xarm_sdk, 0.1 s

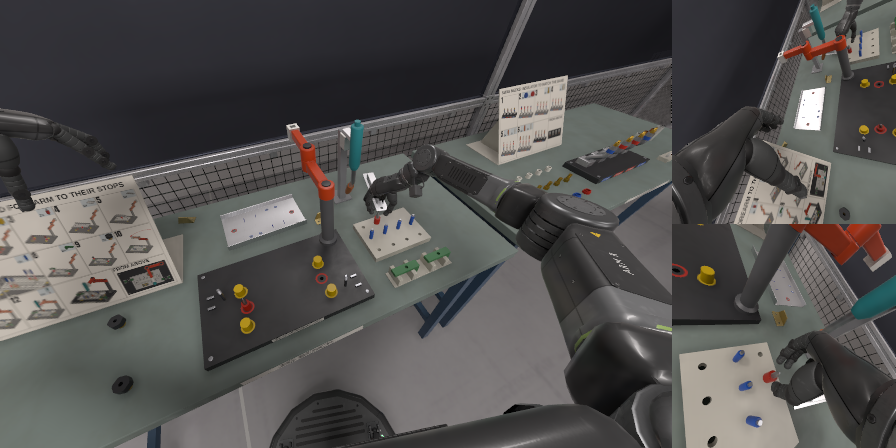R 599 -233 76, 0 0 -100, 49 87 0, 28, tips 15 26 125, 24 68 126, 6 69 125, -10 40 66, -21 40 59. L 451 362 371, 0 0 -100, -82 57 0, 96, tips 15 12 123, 21 -106 124, 4 -106 125, -13 -107 122, -28 -104 102. Base. Head -9 47. Camera 72 -11 612, 67 -11 -73, -15 -99 0
right.set_servo_cartesian([599.1, -232.7, 75.9, 180.0, 0.0, 150.5])
right.set_gripper_position(247)
right.move_thumb(14.8, 25.6, 124.6)
right.move_index(24.0, 68.3, 125.5)
right.move_middle(6.4, 68.6, 125.3)
right.move_ring(-9.8, 40.3, 65.7)
right.move_little(-21.4, 39.5, 59.1)
left.set_servo_cartesian([451.1, 362.0, 370.9, -179.8, 0.1, -125.0])
left.set_gripper_position(850)
left.move_thumb(15.1, 12.0, 123.1)
left.move_index(21.1, -105.7, 124.2)
left.move_middle(4.0, -106.2, 125.3)
left.move_ring(-12.5, -106.9, 121.5)
left.move_little(-28.1, -104.4, 102.2)
base.move(0.0, 0.0, 0.0)
head.move(-8.9, 46.9)

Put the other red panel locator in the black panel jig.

right.set_servo_cartesian([599.3, -231.9, 50.7, 179.9, 0.0, 150.4])
right.set_gripper_position(246)
right.move_thumb(15.5, 25.7, 124.6)
right.move_index(23.2, 68.3, 125.5)
right.move_middle(6.3, 68.4, 125.3)
right.move_ring(-9.9, 40.3, 65.5)
right.move_little(-21.2, 39.5, 59.1)
left.set_servo_cartesian([451.4, 361.8, 370.8, -179.9, 0.1, -125.0])
base.move(0.1, 0.0, 0.0)
